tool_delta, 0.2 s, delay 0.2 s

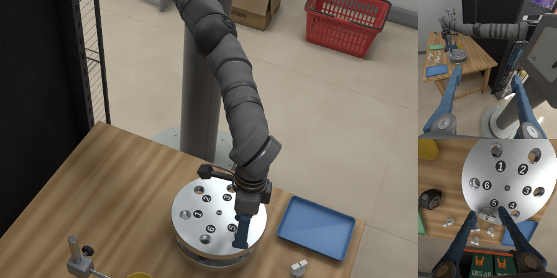R 138 1014 667, 1 100 -4, 12 4 99, 55. L 394 756 1333, -79 28 -55, -57 1 82, 124. Camera 1145, 5 74 67, 100 -6 0

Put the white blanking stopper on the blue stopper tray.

R500500500500499616500
